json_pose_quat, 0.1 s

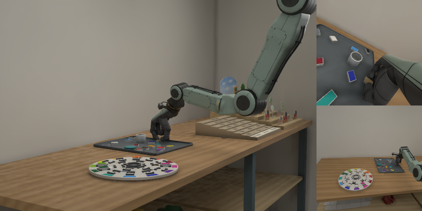R 723 -90 7, 0 0 -100, 94 -34 0, 8, tips 22 37 128, 24 76 131, 8 53 89, -13 48 79. Base. Camera -444 1566 364, 58 -81 -10, -82 -58 0
{"arm": {"position": [0.723, -0.090, 0.007], "rotation": [0.000, -0.819, -0.573, -0.001], "gripper": 0.008, "thumb": [0.022, 0.037, 0.128], "index": [0.024, 0.076, 0.131], "middle": [0.008, 0.053, 0.089], "ring": [-0.013, 0.048, 0.079]}, "base": [0.000, 0.000, 0.000]}

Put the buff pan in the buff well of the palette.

{"arm": {"position": [0.723, -0.091, 0.003]}}
